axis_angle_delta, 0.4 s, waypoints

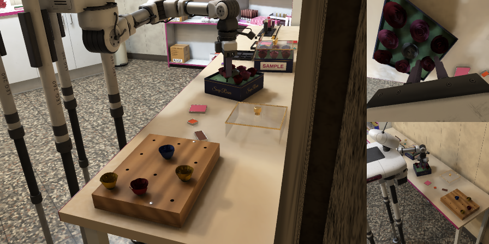R 602 248 93, 0 0 -100, 53 -85 0, 32. Base. Camera 1050 -928 510, -43 78 -44, 89 46 -6

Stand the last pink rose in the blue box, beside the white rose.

position: 0.0 0.0 -1.4; rotation: -0.57 -0.79 0.23 0.4; gripper: 4.8
base: 0.0 0.0 0.0
